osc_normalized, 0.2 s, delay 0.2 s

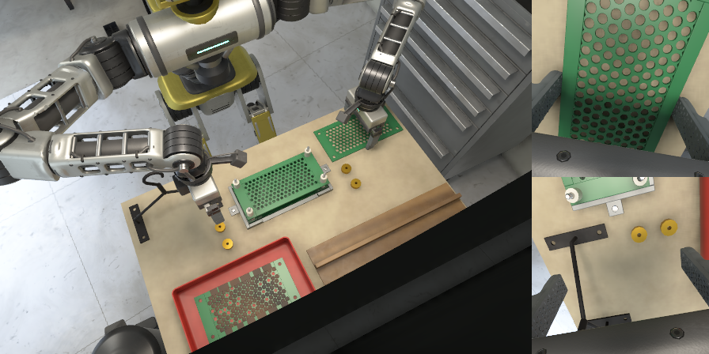R 370 -139 143, -1 0 -100, 100 0 -1, 110. L 308 300 8, 0 0 -100, -100 0 0, 105. Base. Camera 705 -120 850, -41 14 -90, 43 90 -5

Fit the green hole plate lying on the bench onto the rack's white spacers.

[0.000, 0.000, 0.000, 0.000, 0.000, 0.000, -1.00, 0.005, -0.003, 0.218, 0.000, 0.000, 0.000, -0.73, 0.000, 0.000, 0.000]
